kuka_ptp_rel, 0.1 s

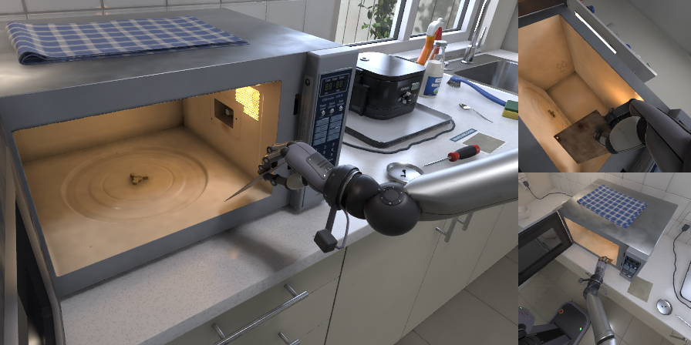R joints 111 70 49 128 -26 48 -62, 549 -143 144, 78 18 -61, 59 14 80, 0, tips 13 36 102, 18 45 104, 3 47 104, -10 46 101. Torso joints 792. Camera 139 194 472, 67 -52 -52, -59 -81 5

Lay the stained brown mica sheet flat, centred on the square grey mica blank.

PTP_REL {A1 3.86, A2 6.42, A3 -1.26, A4 2.56, A5 5.90, A6 -4.06, A7 -7.06}
